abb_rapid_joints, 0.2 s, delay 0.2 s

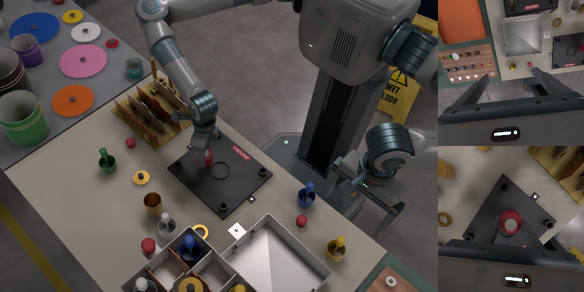R joints 85 33 -104 110 -101 75 -40, 543 -132 873, 1 0 -100, -87 -50 0, 55. L joints 124 58 -107 103 -70 98 -136, 551 375 1200, 0 0 -100, 0 -100 0, 128. Torso joints 753. Base. Camera 1089 481 2111, -40 -40 -82, -71 70 1
T_ROB_R: MoveAbsJ [84.7,32.7,-104.5,110.2,-101.2,75.5,-40.3], vmax, fine, tool0;
T_ROB_R: g_MoveTo 55.4;
T_ROB_L: MoveAbsJ [124.0,57.7,-106.7,103.3,-70.0,97.9,-135.5], vmax, fine, tool0;
T_ROB_L: g_MoveTo 128.0;
Set_torso [752.6];
Set_base [0.0,0.0,0.0];

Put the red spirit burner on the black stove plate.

T_ROB_R: MoveAbsJ [82.5,26.3,-105.1,110.4,-103.8,75.1,-33.1], vmax, fine, tool0;
T_ROB_R: g_MoveTo 44.5;
T_ROB_L: MoveAbsJ [123.8,57.7,-106.8,103.6,-70.1,97.7,-135.4], vmax, fine, tool0;
Set_torso [755.0];
